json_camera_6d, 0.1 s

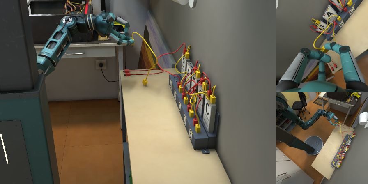R -26 -214 1348, 87 40 30, -49 80 35, 18, tips 0 16 118, 15 8 151, -16 9 151. Base. Camera 688, 0 -88 -48
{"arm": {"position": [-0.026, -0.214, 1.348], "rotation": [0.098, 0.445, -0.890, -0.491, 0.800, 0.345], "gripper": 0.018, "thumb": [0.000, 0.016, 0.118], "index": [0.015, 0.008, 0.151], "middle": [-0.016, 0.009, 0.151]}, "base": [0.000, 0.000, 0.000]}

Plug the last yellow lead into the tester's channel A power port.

{"arm": {"position": [-0.013, -0.170, 1.366], "rotation": [0.098, 0.405, -0.909, -0.484, 0.818, 0.312], "gripper": 0.003, "thumb": [0.001, 0.016, 0.118], "index": [-0.007, -0.003, 0.137], "middle": [0.006, -0.004, 0.138]}, "base": [0.000, 0.000, 0.000]}
